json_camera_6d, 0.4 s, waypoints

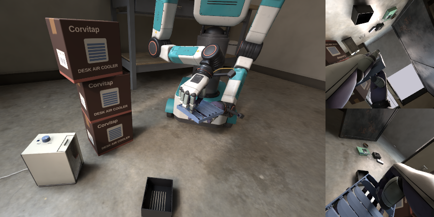R 106 11 572, -12 91 41, -68 23 -70, 0, tips 22 45 80, 18 50 119, 6 36 87, -8 32 78, -19 32 71. L 182 -32 578, -27 -57 -78, 77 -61 17, 27, tips 55 -104 74, 27 -141 92, 5 -150 97, -17 -141 93, -40 -121 80. Camera 575, 5 -87 -49
{"right": {"position": [0.106, 0.011, 0.572], "rotation": [0.728, 0.357, -0.585, -0.676, 0.229, -0.701], "gripper": 0.000, "thumb": [0.022, 0.045, 0.080], "index": [0.018, 0.050, 0.119], "middle": [0.006, 0.036, 0.087], "ring": [-0.008, 0.032, 0.078], "little": [-0.019, 0.032, 0.071]}, "left": {"position": [0.182, -0.032, 0.578], "rotation": [0.572, 0.557, -0.602, 0.774, -0.609, 0.173], "gripper": 0.027, "thumb": [0.055, -0.104, 0.074], "index": [0.027, -0.141, 0.092], "middle": [0.005, -0.150, 0.097], "ring": [-0.017, -0.141, 0.093], "little": [-0.040, -0.121, 0.080]}}

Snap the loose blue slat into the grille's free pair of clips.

{"right": {"position": [0.103, 0.012, 0.571], "rotation": [0.728, 0.356, -0.586, -0.676, 0.229, -0.701], "gripper": 0.000, "thumb": [0.021, 0.045, 0.080], "index": [0.017, 0.050, 0.119], "middle": [0.006, 0.036, 0.087], "ring": [-0.009, 0.032, 0.079], "little": [-0.019, 0.032, 0.070]}, "left": {"position": [0.182, -0.033, 0.578], "rotation": [0.572, 0.557, -0.602, 0.774, -0.609, 0.173], "gripper": 0.027, "thumb": [0.055, -0.104, 0.074], "index": [0.027, -0.141, 0.092], "middle": [0.005, -0.149, 0.098], "ring": [-0.017, -0.141, 0.092], "little": [-0.040, -0.120, 0.080]}}
